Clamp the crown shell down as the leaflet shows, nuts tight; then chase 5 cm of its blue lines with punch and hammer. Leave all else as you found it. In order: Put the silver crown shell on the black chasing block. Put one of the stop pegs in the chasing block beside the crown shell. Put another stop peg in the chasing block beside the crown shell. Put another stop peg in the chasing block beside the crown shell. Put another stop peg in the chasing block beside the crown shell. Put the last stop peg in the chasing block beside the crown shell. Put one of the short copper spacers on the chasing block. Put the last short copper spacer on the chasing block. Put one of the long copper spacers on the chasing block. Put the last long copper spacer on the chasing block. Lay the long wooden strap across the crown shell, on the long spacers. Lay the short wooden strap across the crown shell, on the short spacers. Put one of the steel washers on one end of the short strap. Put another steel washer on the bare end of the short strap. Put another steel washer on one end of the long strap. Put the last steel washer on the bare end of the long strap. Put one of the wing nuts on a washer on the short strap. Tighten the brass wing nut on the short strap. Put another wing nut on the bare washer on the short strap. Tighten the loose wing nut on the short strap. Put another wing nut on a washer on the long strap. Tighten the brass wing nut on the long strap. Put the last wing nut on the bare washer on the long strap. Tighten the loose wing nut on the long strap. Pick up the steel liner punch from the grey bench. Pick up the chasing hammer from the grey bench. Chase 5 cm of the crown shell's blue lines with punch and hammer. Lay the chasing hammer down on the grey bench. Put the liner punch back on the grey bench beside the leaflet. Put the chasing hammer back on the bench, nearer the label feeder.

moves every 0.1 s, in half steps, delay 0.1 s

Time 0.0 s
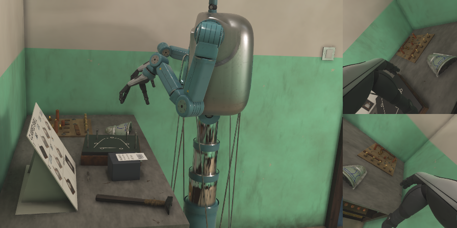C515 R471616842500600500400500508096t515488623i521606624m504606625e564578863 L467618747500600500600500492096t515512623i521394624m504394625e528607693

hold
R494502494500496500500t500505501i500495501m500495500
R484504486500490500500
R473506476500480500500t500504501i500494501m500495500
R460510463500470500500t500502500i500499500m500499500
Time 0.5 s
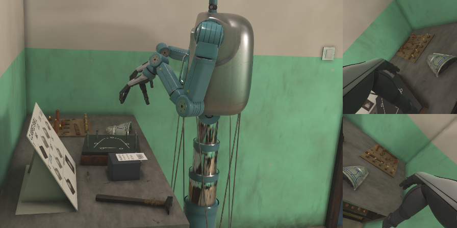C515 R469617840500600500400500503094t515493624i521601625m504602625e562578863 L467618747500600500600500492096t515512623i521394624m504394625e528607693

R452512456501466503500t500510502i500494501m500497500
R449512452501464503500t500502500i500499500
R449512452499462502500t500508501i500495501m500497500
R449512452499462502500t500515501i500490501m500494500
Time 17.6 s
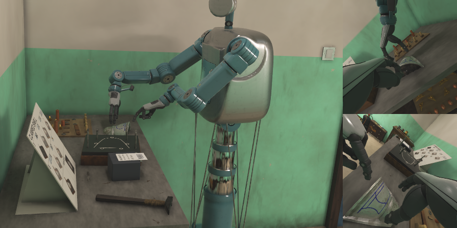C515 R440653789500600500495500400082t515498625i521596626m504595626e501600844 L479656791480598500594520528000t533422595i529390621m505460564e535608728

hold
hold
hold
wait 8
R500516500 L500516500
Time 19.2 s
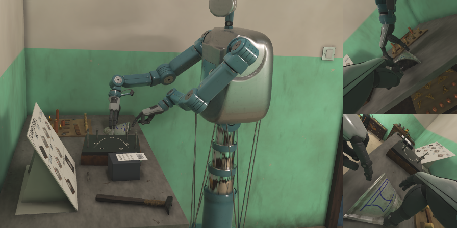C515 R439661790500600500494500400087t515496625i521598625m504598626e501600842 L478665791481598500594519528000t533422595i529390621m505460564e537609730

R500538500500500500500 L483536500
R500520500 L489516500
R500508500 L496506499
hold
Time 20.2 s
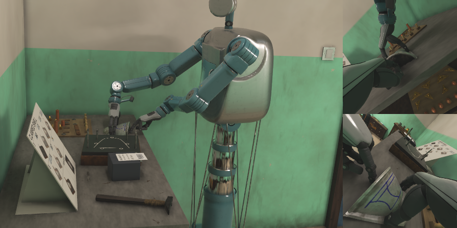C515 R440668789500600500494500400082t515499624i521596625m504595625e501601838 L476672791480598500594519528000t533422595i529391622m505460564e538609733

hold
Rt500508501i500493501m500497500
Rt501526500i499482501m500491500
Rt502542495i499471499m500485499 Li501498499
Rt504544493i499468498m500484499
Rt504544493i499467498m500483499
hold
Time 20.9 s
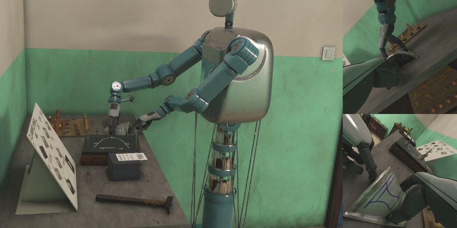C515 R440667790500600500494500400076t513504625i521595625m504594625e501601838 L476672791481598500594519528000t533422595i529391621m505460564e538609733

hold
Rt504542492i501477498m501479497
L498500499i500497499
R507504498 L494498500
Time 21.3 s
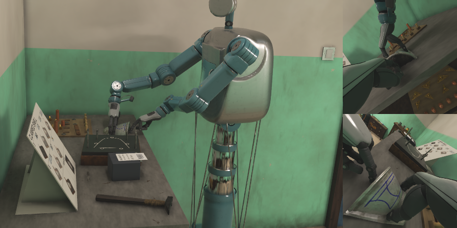C515 R439667790500600501493501400069t514506625i520587626m503594626e501601839 L476672791480598500594519528000t533422595i529391621m505460564e538609733

R513504498 L487498500
R515506499t504543490i500471496m501485498 L485500499
R515506499 L488500498
R515506501t508542490 L489498496
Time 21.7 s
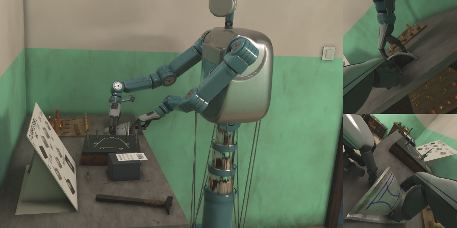C515 R440667790499600500493500400064t510509625i520588626m503587625e502602840 L474671791480598500594519527000t533422595i527397623m505460564e538609734

R515506501 L489500496i502489497
R516506501 L487500495i503485495
hold
R516508501t509541490 L486500497i503481493
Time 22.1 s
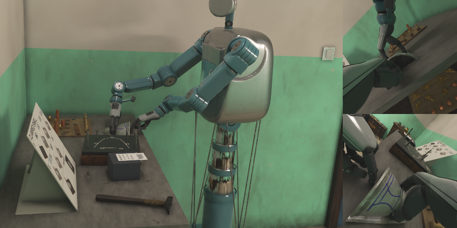C515 R441667789499600500493500400063t508510625i520588626m503588625e503603841 L474671791480598500594519527000t533422595i527401625m505460564e537609734

Li503479492
Li503478491
Li503476490
Li503475489
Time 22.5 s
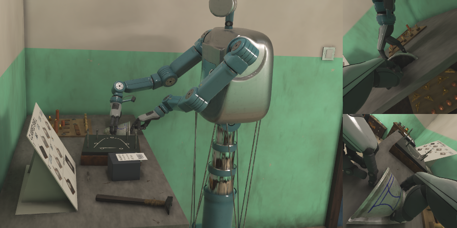C515 R441667790498600500493500400063t506510624i520588626m503588625e503603841 L474671791480598500594519527000t533422595i528401625m505460564e537609734

hold
Li503474489
R515502501 L486494493
R516496501 L484486492i503473489
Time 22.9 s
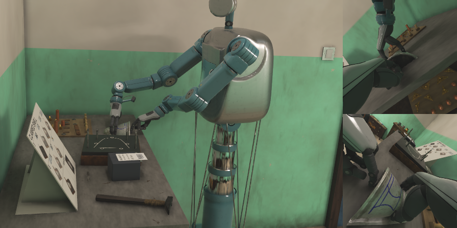C515 R441667790498600500493499400063t505510624i520588626m503589625e503603841 L474671792481598500595519527000t533422595i528400624m505460564e537609734

R516490501 L484480492i503472487
R516488501 L484476492i503469485
R516492501 L484478492i503466481
Li502468482
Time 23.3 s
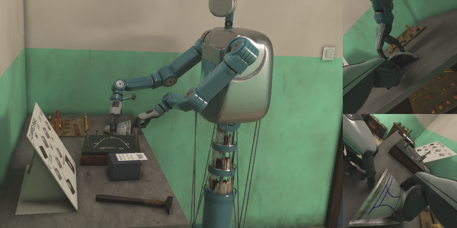C515 R441664790498600500493500400063t504511624i520588626m503589625e504603843 L474669792482598501595517526000t533422595i529399626m505460564e537609733

Li502467482
Li502467481
Li502466480
R516506501 L482490490
R518496502 L482480490i501468481
R518486502 L482470490
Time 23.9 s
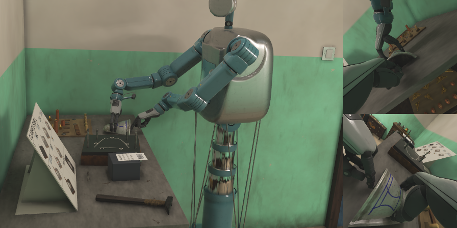C515 R441663789498600500492500400063t504511624i520588626m503589625e504603843 L474668792483598501595516526000t533422595i528398625m505460564e537608733

R518476502 L482458492i501469482
R516470501 L482452492i501470482
R516472501 L482454492i501470482
R516480503 L482464492i501471483
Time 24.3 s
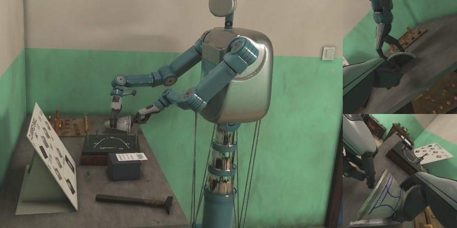C515 R441657789498600500492500400063t503511624i520588626m503589625e503602845 L474662792483599501595516526000t533422595i528398625m505460564e535608731

R516492503 L482476490i501472483
Li501472484
R516506501 Li501471484
L484494490i501471486
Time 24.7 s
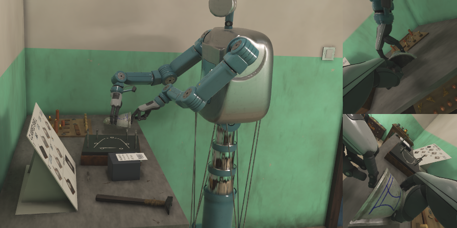C515 R441654790498600500492500400063t504511624i520588626m503589625e503602846 L474658792482598501595517526000t533422595i527400624m505460564e535607730

Li501470486
R516496501 L484486490i502470485
R515480501 L482472490i502469485
R515460501 L482452490i502468485
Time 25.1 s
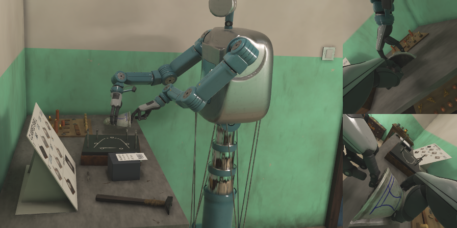C515 R441653790499600500492500400063t503511624i520588626m503590626e503602847 L474658792482598501595518526000t533422595i527399622m505460564e535607730

R515442501 L482432490i502468485
R515430501 L482420490
R515428501 L482418490i502468484
R516438501 L482428490
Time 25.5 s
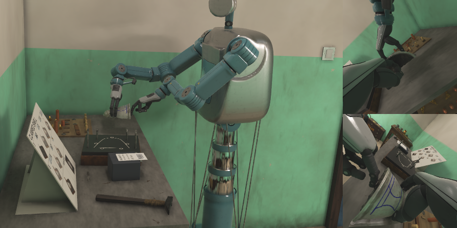C515 R441643790498600500492500400062t503512623i520588626m503590626e501599849 L474648792481598501595518526000t533422595i528397622m505460564e532605729

R516454501 L482444490i502468483
R517474500 L482462490
R515490499 Li502467482
L482490490
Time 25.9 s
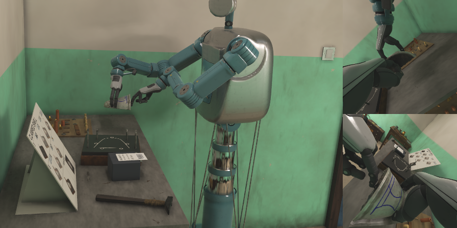C515 R441631790498600500492500400062t503512623i520588626m502590626e499596850 L474635792482598501595518526000t533422595i528396622m505460564e530603729

Li502467481
hold
Li502466480 B501501500
Li502466479 B505507500
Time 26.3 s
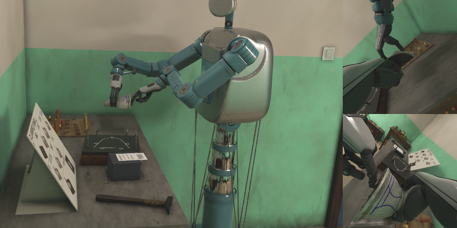C515 R441630790498600500492500400062t503512623i520588626m502590626e499596850 L474635792482598500595517526000t533422595i528395623m505460564e530603729

B514517500
Li502467479 B524529500
B531538500
Li501467479 B534542500
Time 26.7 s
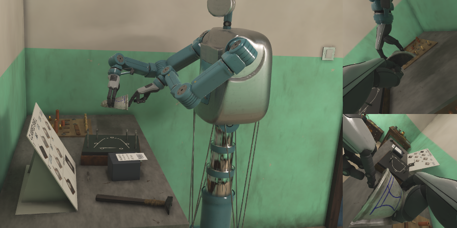C515 R437630782498600500492499400062t503512623i520588626m502590626e495596842 L470635784482598500595517526000t533422595i528395624m505460564e526603721

Li501467480 B533541499
Li501468480 B529536499
Li501468481 B522527500
R518504504 Li501469482 B513516500
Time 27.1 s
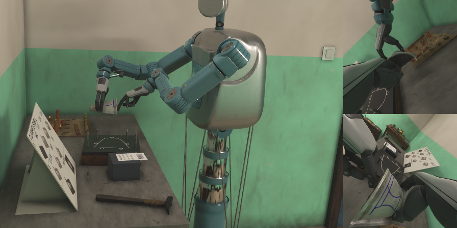C515 R426630760498600500492500400062t503512623i520588626m502590626e485596821 L459635763483598501595517526000t533422595i528396624m505460564e515603700

Li502468482
hold
hold
hold
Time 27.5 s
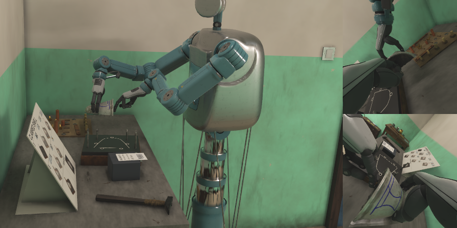C515 R424630756498600500492500400062t503512623i520588626m502590626e482596816 L457635758482598501595517525000t533422595i528396624m505460564e513603695

L481494487i502469482
L482492490501494504500
L484492492
Li502466481
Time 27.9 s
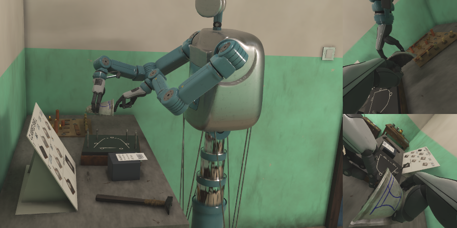C515 R424630756498600500492500400062t503512623i520588626m502590626e482596817 L457635758482598501595517526000t533422595i528397623m505460564e513603695

Li502465480
hold
hold
R518504496501500496500 L486494480499500504500
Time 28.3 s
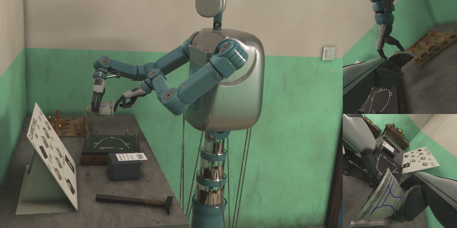C515 R424630756498600500492500400062t503512623i520588626m502590626e482596817 L457635758482598501595517526000t533422595i528396623m505460564e513603695

R520504490501506496500 L489494471499504504500
R524504481499512496500 L492494457501510503500
R528504476499518496500 L493494442501518503500i502466479
R530504470501522496500 L493494434501522504500i502466479
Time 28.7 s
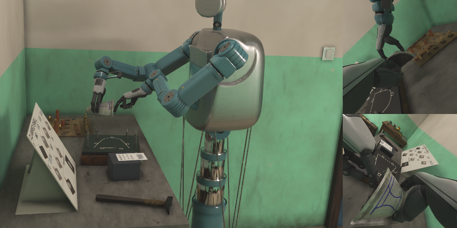C515 R424630755498600500487500401062t503512623i520588626m502590626e483598817 L458635756482598501596517521000t533422595i528395623m505460564e513604689

R531504466501524496500 L492494432501524504500
R531504464499524496500 L492492432499524502500i501468481
R531502464499524496500 L491490433499524502500i501468481
R530502464499524497500 L491490433501524503500
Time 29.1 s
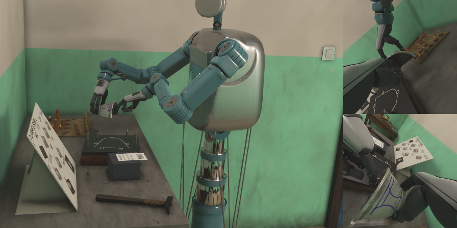C515 R427631750499600501468500405062t503512623i520588626m502590626e486601816 L460635744482598505598517502000t533422595i529394622m505460564e516605670

R530502464499524497500 L491490435501524503500
R530502464499524497500 L490490437501524503500i501469481
R528502463499524496500 L489490439501524503500
R528502461497524497500 L489492441502524505500i501470480
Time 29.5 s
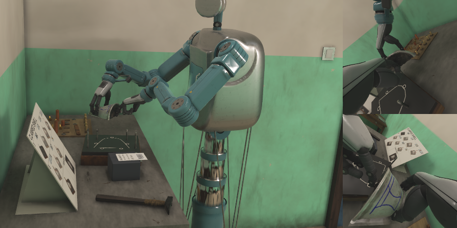C515 R430631743499600501447500415063t504512624i520588626m503590626e489605813 L462635729485598509597517480000t533422595i529390621m505460564e521602652

R529500459497524497500 L486490442502526505500
R529500459499524497500 L487488445503526503500i500474482
R527500459499524497500 L487488447503526503500
R527500459499526497500 L487488447501526503500i501476483
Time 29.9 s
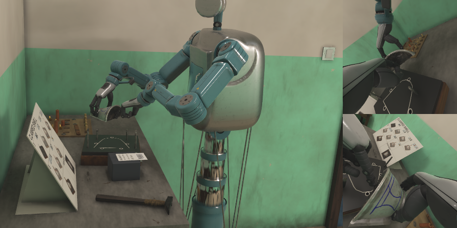C515 R433631737499600501431500428062t504512624i520588626m503590626e491607808 L462636716487598512590517461000t533422595i529385620m505460564e527594637

R526498461497526497500 L488490449501526503500
R525498460496524499500 L487492451503526503500i502479485
R523496457498524499500 L485492452503528503500
R523496457498526499500 L487490453502528501500i503482486
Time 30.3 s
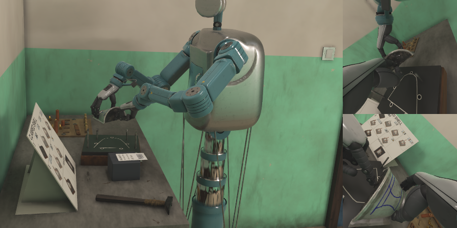C515 R436631732500600501418501443062t504512624i521588626m503589626e493610801 L462636705489598514581517444000t533422595i528381618m505460564e531585627

R523496459497526501500 L486490455502528501500i503484488
R522494461497526501500 L485494457504528501500i504484488
R520492460498528499500 L485496459504528501500i504486490
R519494458498528499500 L486494461502528501500i504488491
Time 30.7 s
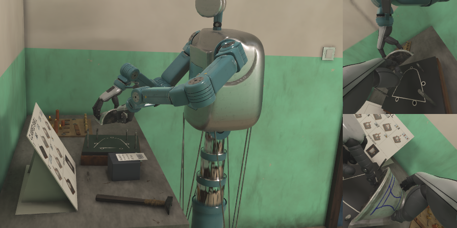C515 R439631725500600501408501461062t504512624i522588626m504589626e496611793 L460635693492598517568518428000t533422595i529378615m505460564e532575622

R519494458497528501500 L483494462502530501500i504490492
R518492460497528501500 L485496463502530501500i504492493
R518494462497528501500 L487498466502530501500i504493495
R518492462497528501500 L488498468500530500500i503495497
